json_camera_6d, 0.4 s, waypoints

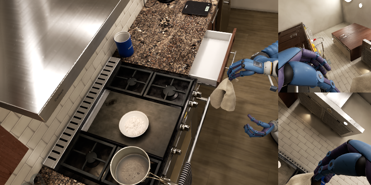R 445 -74 1261, -58 36 73, -75 -58 -31, 0, tips 14 32 145, 21 40 142, 6 45 143, -10 39 136. L 605 158 1428, -89 -46 -1, 40 -78 49, 49, tips 15 -9 144, 23 -73 142, 6 -74 143, -10 -74 138. Camera 2310, -17 -59 -79
{"right": {"position": [0.445, -0.074, 1.261], "rotation": [-0.311, 0.732, -0.607, -0.754, -0.578, -0.312], "gripper": 0.000, "thumb": [0.014, 0.032, 0.145], "index": [0.021, 0.040, 0.142], "middle": [0.006, 0.045, 0.143], "ring": [-0.010, 0.039, 0.136]}, "left": {"position": [0.605, 0.158, 1.428], "rotation": [0.237, -0.430, -0.871, 0.397, -0.776, 0.490], "gripper": 0.049, "thumb": [0.015, -0.009, 0.144], "index": [0.023, -0.073, 0.142], "middle": [0.006, -0.074, 0.143], "ring": [-0.010, -0.074, 0.138]}}

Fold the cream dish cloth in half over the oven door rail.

{"right": {"position": [0.445, -0.073, 1.260], "rotation": [-0.310, 0.732, -0.607, -0.754, -0.578, -0.312], "gripper": 0.000, "thumb": [0.017, 0.058, 0.141], "index": [0.018, 0.027, 0.134], "middle": [0.005, 0.034, 0.137], "ring": [-0.010, 0.039, 0.136]}, "left": {"position": [0.605, 0.160, 1.428], "rotation": [0.236, -0.429, -0.872, 0.393, -0.778, 0.490], "gripper": 0.050, "thumb": [0.015, -0.009, 0.144], "index": [0.023, -0.073, 0.142], "middle": [0.006, -0.074, 0.142], "ring": [-0.010, -0.074, 0.138]}}
